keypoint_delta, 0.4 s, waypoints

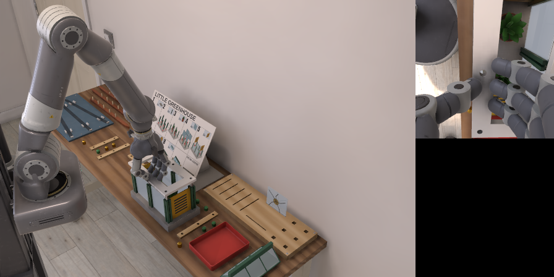R -229 1013 1252, 4 100 4, 77 -5 64, 9, tips 0 -16 172, 30 17 177, 0 16 177, -30 16 177. Camera 2026, -1 57 82, 100 2 0

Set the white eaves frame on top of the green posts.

R500510500508499508494500496t500525486i500488494m500485494r500485494
